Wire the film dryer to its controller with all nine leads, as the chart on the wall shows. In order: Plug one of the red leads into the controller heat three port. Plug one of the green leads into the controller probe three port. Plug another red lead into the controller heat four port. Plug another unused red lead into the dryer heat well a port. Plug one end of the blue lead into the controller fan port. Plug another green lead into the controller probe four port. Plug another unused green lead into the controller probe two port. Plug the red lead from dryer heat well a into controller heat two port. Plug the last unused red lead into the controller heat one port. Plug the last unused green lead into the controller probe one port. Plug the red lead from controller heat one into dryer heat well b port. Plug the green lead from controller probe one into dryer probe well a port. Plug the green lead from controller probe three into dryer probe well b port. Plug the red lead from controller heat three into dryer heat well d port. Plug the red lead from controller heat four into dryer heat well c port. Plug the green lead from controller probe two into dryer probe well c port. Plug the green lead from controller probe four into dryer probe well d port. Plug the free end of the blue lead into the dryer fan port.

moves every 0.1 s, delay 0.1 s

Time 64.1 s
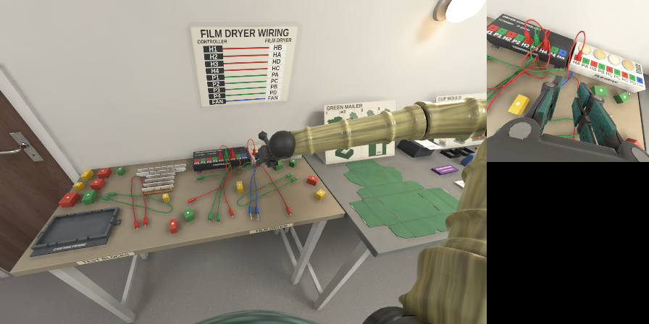C538 R521619404486578561598500522029e637534337 E483538

R489506478482506496500
R489507478482505497500
R489508479481505497500
R489509479481505497500
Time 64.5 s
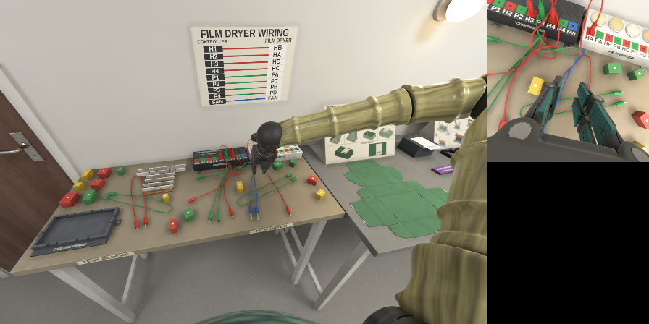C538 R517622396493590542599500515029e630529341 E483538

R489509479482505498500
R490511479482505498500
R490513479481505499500
R488518478483504499500
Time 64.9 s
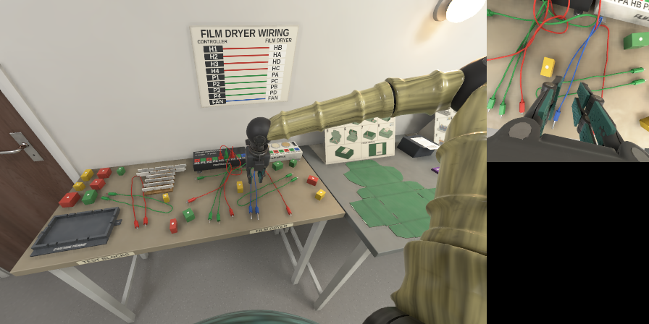C538 R513626386499599517600500508029e622526346 E483538

R488522478487503499500
R490522480492502500500
R493518485496501500500e493510509
R495513490
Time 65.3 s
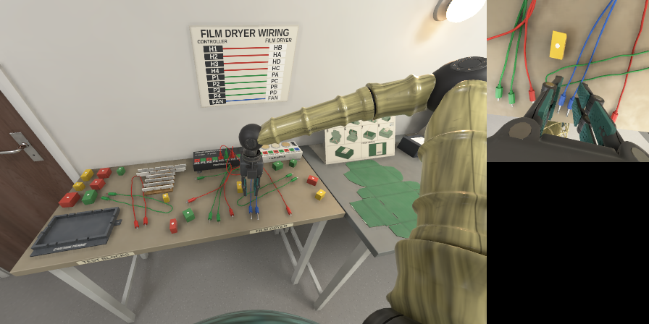C538 R508634377500600497600500503029e616529351 E483538

R497508494
R498503497
R499501498
hold
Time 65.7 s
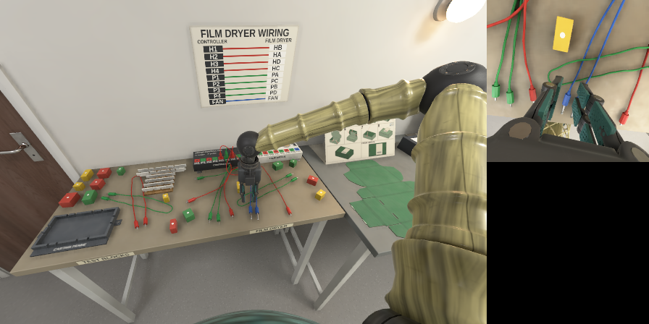C538 R507638374500600496600500503029e614531353 E483538

hold
hold
hold
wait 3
R500500492500500500489
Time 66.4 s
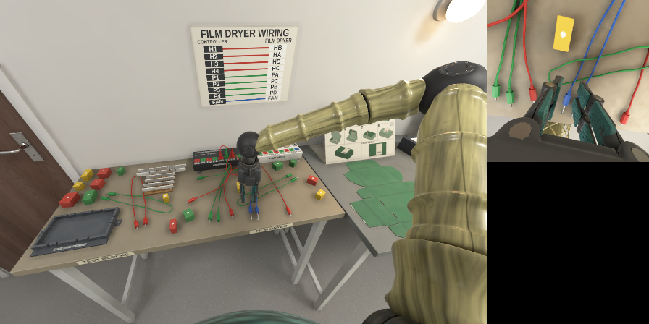C538 R507639374500600496600500503029e614531353 E483538

R502501483
R503502474
R504503467500501500500
R504505465
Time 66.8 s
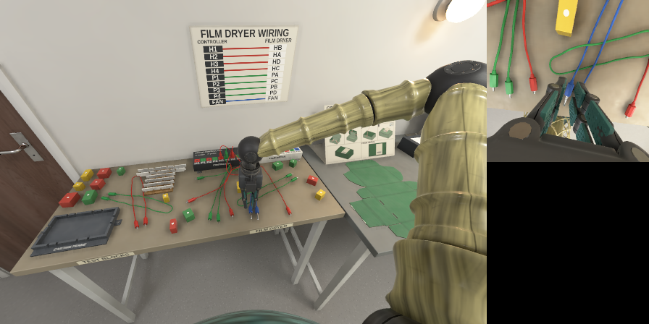C538 R508639364500600497600500502018e616530352 E483538

R504508467
R502513479
R501516492e498509505
R500514499e498508505
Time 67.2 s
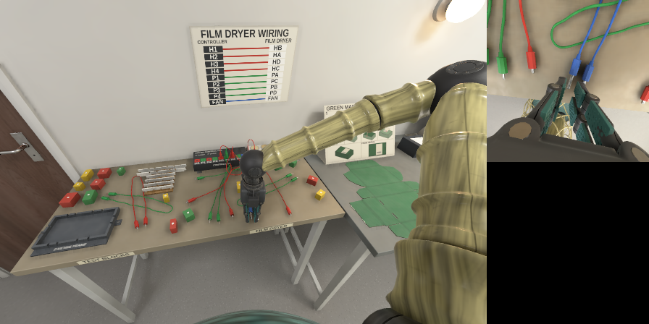C538 R509644355500600497600500502018e616531352 E483538

R500510500e498506504
R499504504
R499501508
R499500513
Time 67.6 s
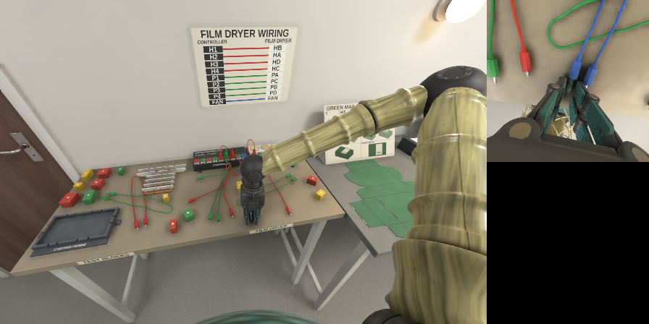C538 R509647356500600496600500502018e615533354 E483538

R499500516
R499500517
R499499517
R499499516
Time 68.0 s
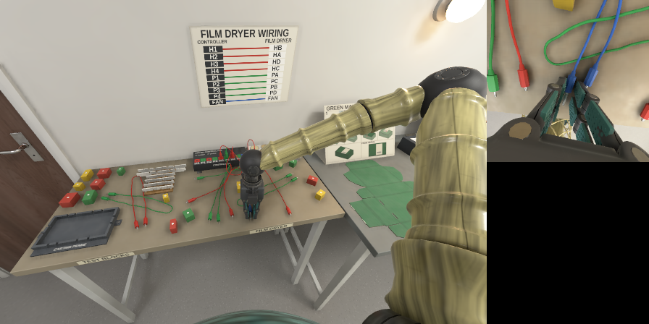C538 R509648362500600496600500502018e615534354 E483538

R499500516
R499500514
R500499511
R500499507
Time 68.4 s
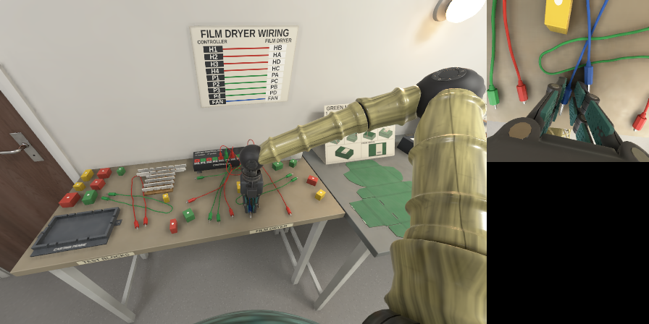C538 R509647369500600496600500502018e614534354 E483538

R500500505
R499500503
hold
hold
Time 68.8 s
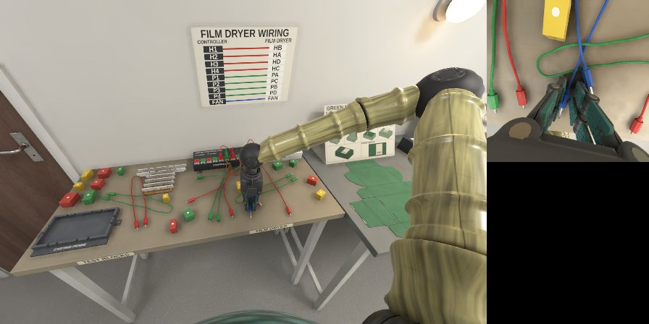C538 R509647371500600496600500502018e614534355 E483538

R500500499501500500482
hold
R500500500500500500500
hold
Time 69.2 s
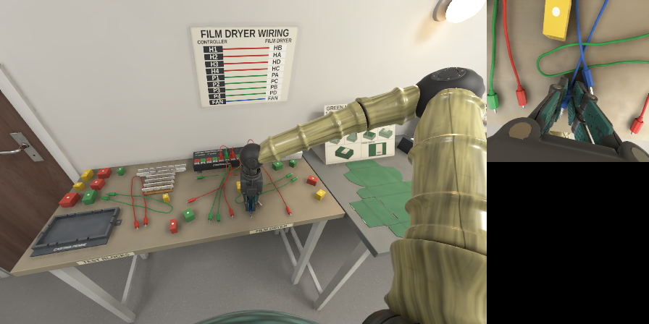C538 R509647371500600497600500502013e614534355 E483538

hold
hold
R499500500500500500510
R499500500500500500505
